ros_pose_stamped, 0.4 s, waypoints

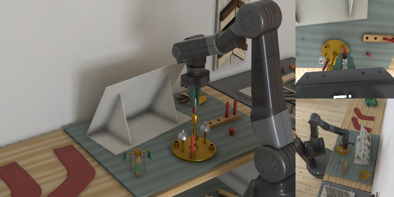R 436 -247 995, 0 0 -100, -38 -93 1, 12. Camera -128 1289 1806, 40 -80 -44, -90 -44 -1
pose: {position: {x: 0.4365, y: -0.2467, z: 0.9955}, orientation: {x: 0.981, y: -0.193, z: -0.002, w: 0.003}}
gripper: {position: 0.0115}

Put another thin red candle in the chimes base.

pose: {position: {x: 0.4628, y: -0.1636, z: 0.9747}, orientation: {x: 0.991, y: -0.136, z: 0.001, w: -0.003}}
gripper: {position: 0.0000}
